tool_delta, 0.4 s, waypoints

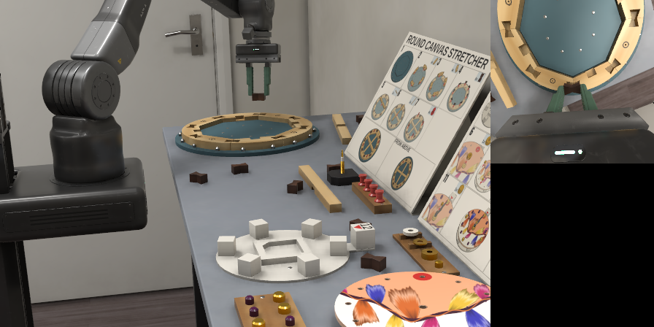R 17 398 2097, -3 98 -17, -98 1 22, 31. Base. Camera 488, -1 27 96, 100 5 0

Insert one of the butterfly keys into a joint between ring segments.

R491502525499494502470 B500500500
